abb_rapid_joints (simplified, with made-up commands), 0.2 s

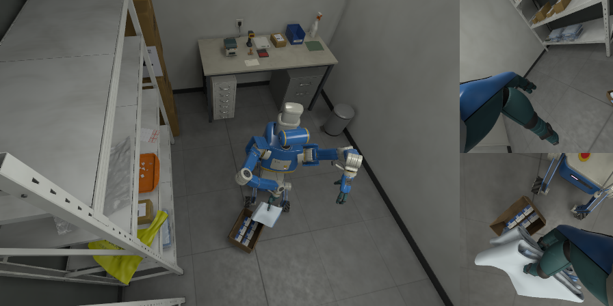R joints 103 44 -101 129 66 -77 -54, 480 -74 576, 88 -23 -42, -41 11 -91, 17, tips 16 24 126, 24 55 126, 9 57 128. L joints 148 61 -100 55 113 -99 24, 527 226 1114, 0 0 -100, -100 0 0, 96, tips 15 12 123, 21 -106 124, 4 -106 125. Torso joints 206. Base. Camera 1094 -381 2286, -54 -3 -84, -11 99 4
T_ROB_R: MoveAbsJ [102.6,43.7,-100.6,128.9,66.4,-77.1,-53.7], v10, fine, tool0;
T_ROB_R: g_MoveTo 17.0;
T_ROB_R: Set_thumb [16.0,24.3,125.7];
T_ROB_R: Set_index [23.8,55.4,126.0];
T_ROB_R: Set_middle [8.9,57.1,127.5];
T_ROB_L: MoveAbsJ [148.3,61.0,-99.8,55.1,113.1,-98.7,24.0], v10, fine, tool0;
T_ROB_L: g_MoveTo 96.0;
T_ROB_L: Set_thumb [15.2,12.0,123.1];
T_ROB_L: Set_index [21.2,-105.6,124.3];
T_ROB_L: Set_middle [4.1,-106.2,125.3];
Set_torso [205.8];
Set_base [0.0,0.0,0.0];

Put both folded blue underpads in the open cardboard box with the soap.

T_ROB_R: MoveAbsJ [100.5,47.0,-103.2,128.5,62.8,-74.7,-56.3], v150, fine, tool0;
T_ROB_R: g_MoveTo 2.4;
T_ROB_R: Set_thumb [19.2,66.0,108.9];
T_ROB_R: Set_index [19.2,34.5,115.4];
T_ROB_R: Set_middle [5.3,40.3,118.9];
Set_base [0.0,0.1,0.0];
